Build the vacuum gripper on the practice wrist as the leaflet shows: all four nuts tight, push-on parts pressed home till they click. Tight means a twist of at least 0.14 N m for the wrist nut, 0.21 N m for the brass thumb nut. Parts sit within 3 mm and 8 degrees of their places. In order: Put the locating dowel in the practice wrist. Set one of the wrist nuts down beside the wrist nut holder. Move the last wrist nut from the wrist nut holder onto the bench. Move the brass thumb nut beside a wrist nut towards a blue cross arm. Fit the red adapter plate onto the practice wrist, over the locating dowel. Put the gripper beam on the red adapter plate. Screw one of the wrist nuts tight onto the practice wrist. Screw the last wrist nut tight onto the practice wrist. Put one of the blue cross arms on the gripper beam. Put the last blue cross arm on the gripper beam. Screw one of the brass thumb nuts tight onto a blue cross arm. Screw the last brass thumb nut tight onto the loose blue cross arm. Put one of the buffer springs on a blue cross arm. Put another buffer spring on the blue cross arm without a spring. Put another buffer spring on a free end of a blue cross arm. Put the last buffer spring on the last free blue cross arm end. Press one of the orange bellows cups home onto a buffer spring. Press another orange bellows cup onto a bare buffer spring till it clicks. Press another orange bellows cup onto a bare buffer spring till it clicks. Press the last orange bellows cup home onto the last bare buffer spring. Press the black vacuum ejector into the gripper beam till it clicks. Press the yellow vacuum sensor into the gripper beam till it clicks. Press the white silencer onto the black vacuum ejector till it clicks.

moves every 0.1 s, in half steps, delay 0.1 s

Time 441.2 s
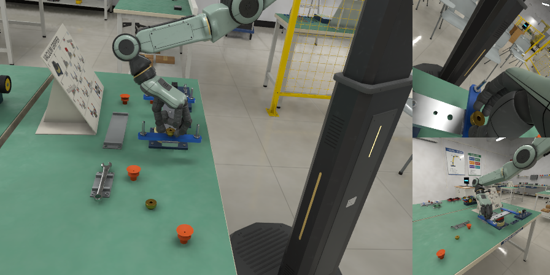C528 R485623495504600499598496481026t520534649i531578650m508579650r487548580e526534522

Rt500500499i500494500m500495500
R500500500t500502499i500498499m500499500
Rt501509497i499496498m500498498r500500499
Rt502517496i498493497m500495497r500500497
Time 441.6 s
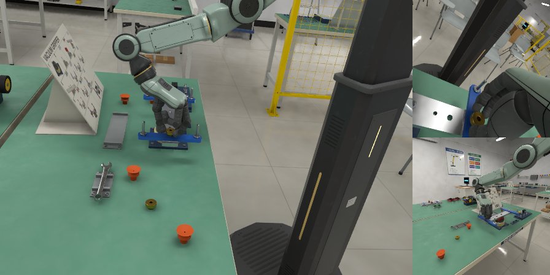C528 R485623495504600499598496481022t519534649i531575650m508575650r487548580e526534522

Rt502521494i498489497m499492497r500500496
R500498500500502500500m499492497
R500498500500524500500r500500496
R500500500500548500500
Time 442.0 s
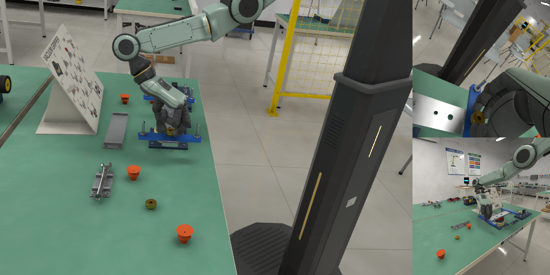C528 R484623495504600499597496478019t519537648i531575650m508575649r487548576e526534522

R501500502500560500500r500500497
R501500502500562500500r500501497
R501500502498562501500
R501500502498562501500r500501497
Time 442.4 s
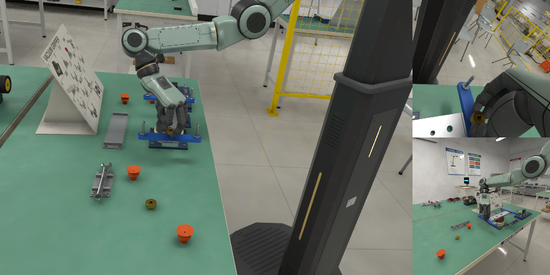C528 R484624495503600498578496437019t519537648i531575650m508575649r487549571e535545531

R501500502500562500500
R501500502500562500500r500501498
R502500499498562501500
R502500499498562501500r500502499
